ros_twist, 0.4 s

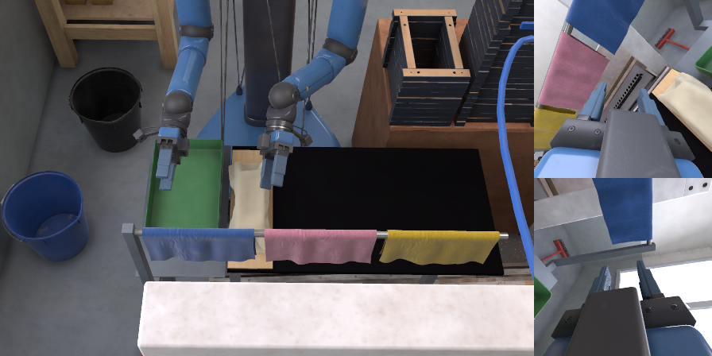R 566 -253 256, 100 -7 -3, 3 0 100, 49. L 559 6 234, 93 -14 -35, -38 -39 -84, 58. Base. Camera 1361 -18 1542, -53 1 -85, 0 100 1

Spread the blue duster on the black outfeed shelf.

right_twist: {linear: {x: 0.067, y: -0.004, z: 0.015}, angular: {x: -0.02, y: -0.32, z: 0.00}}
right_gripper: {position: 0.049}
left_twist: {linear: {x: 0.058, y: -0.020, z: 0.035}, angular: {x: 0.29, y: -0.54, z: -0.12}}
left_gripper: {position: 0.053}
cmd_vel: {linear: {x: 0.000, y: 0.000}, angular: {z: 0.000}}
